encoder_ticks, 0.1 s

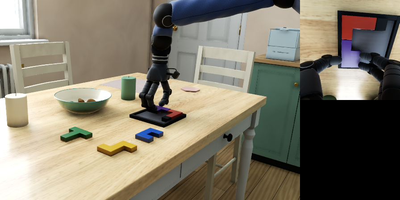R joints 112 20 -119 81 -70 25 48, 891 -99 21, -2 3 -100, -22 97 3, 44, tips 0 -33 159, 15 34 161, -15 34 161. Torso joints 466. Base. Camera 56 684 371, 72 -64 -27, -65 -75 5
3320,2272,689,2971,1248,2331,2590,44,0,-33,159,15,34,161,-15,34,161,466,0,0,2048

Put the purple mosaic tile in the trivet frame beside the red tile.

3320,2272,689,2971,1248,2330,2591,46,0,-35,159,15,36,164,-15,36,164,466,0,0,2048
